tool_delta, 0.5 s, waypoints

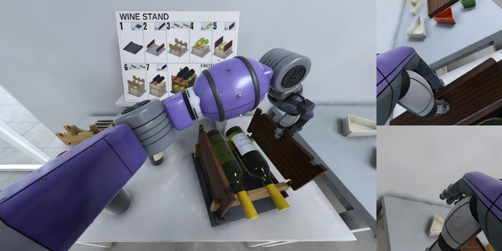R 441 117 215, 22 92 32, 52 -39 76, 96, tips 15 -12 123, 21 106 124, 4 106 125, -13 107 122. L 291 285 264, 1 100 -1, -98 1 -21, 7, tips 14 -34 125, 22 -56 126, 5 -57 125, -13 -56 122. Base. Head 0 43. Camera 513, 0 68 73, 100 0 0

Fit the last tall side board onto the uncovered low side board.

R500500500 L500499515500500499493t501481493i499512495m500503499r501504498 B500500500
